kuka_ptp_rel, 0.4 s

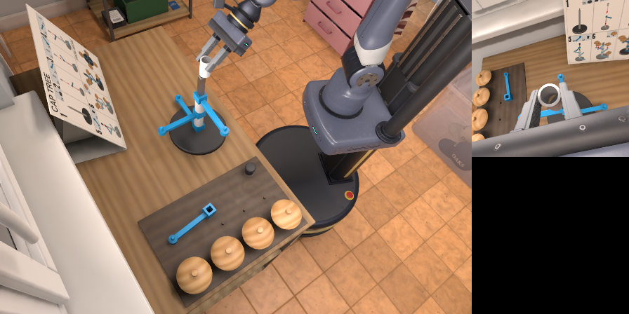R joints 8 13 95 40 38 122, 563 14 343, 65 30 -70, 42 -91 0, 30. Torso joints 457. Base. Camera 707 644 1005, -21 -45 -87, -97 20 13

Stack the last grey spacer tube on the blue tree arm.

PTP_REL {A1 1.47, A2 2.62, A3 0.88, A4 3.20, A5 -1.43, A6 -5.16}
GRIP(18.8)
